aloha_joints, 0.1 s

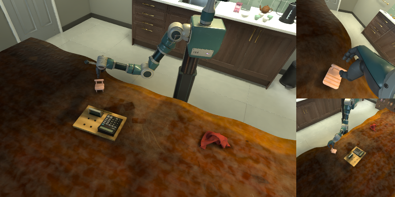R joints 5 25 77 81 -36 -93 83, 68 -713 893, 5 -17 -98, -96 -27 0, 36, tips 15 22 124, 23 72 125, 6 72 125, -10 40 66, -22 39 60. Torso joints 808. Base. Camera 1190 -257 1840, -70 -3 -71, -11 99 7
[0.087, 0.440, 1.342, 1.418, -0.625, -1.624, 1.454, 0.37, 0.015, 0.022, 0.124, 0.023, 0.072, 0.125, 0.006, 0.072, 0.125, -0.010, 0.040, 0.066, -0.022, 0.039, 0.060, 0.808, 0.000, 0.000, 0.000]

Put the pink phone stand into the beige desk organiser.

[0.088, 0.423, 1.344, 1.358, -0.628, -1.561, 1.497, 0.37, 0.014, 0.021, 0.124, 0.023, 0.072, 0.125, 0.006, 0.072, 0.126, -0.010, 0.040, 0.066, -0.021, 0.038, 0.060, 0.808, 0.000, 0.000, 0.000]
